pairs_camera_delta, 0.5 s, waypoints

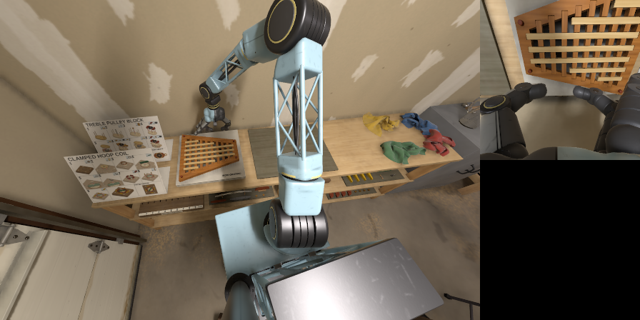R -142 -184 987, -2 54 84, -100 5 -6, 45, tips 0 -35 158, 30 124 158, 0 33 160, -30 118 163. Base. Head -16 57. Camera 929, 0 -54 -84

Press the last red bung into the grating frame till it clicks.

position x=+85 y=+4 z=-46 rotation rx=-0.1 ry=+0.6 rz=-0.4 thumb thumb_x=+0 thumb_y=+0 thumb_z=+0 index index_x=+0 index_y=+1 index_z=-1 middle middle_x=+0 middle_y=+0 middle_z=+0 ring ring_x=+0 ring_y=+4 ring_z=-4 | base forward=+0 left=+0 turn_left=+0.0
